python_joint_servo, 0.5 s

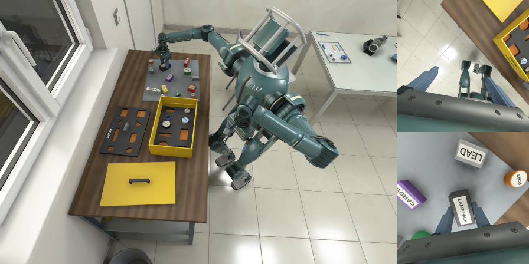R joints 114 98 -123 71 -90 79 -42, 288 -684 41, 1 0 -100, 28 -96 0, 42. L joints 133 56 -100 115 -57 103 -119, 348 231 323, 0 0 -100, 0 -100 0, 110. Torso joints 349. Base. Camera 772 586 1107, -31 -48 -82, -87 49 4
right.servo_j([1.986, 1.713, -2.155, 1.246, -1.565, 1.383, -0.738])
right.gripper.move(0.042)
left.servo_j([2.328, 0.975, -1.753, 2.003, -0.998, 1.798, -2.086])
left.gripper.move(0.110)
torso.move(0.349)
base.move(0.000, 0.000, 0.000)

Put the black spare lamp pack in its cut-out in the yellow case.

right.servo_j([1.997, 1.735, -2.059, 1.284, -1.611, 1.480, -0.724])
right.gripper.move(0.038)
left.servo_j([2.328, 0.976, -1.753, 2.003, -0.998, 1.798, -2.086])
